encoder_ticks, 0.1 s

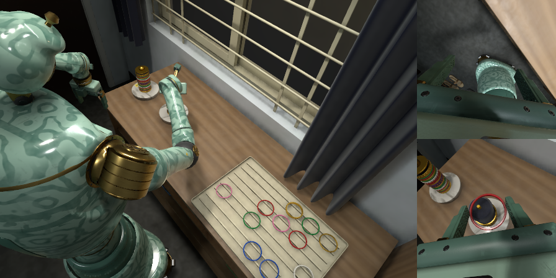R joints 50 5 -43 78 38 -72 -142, 651 -8 188, 66 31 -68, 43 -90 0, 67. L joints 80 60 -91 115 103 -94 95, 423 280 165, 1 0 -100, 17 -98 0, 110. Torso joints 319. Base. Camera -132 -501 980, 58 23 -78, 42 -90 5
2611,2110,1559,2937,2476,1231,433,67,2958,2730,1010,3352,3214,977,3125,110,319,0,0,2048

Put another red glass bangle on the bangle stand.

2642,2088,1538,2876,2499,1281,377,64,2958,2730,1011,3353,3215,978,3125,110,319,0,0,2048
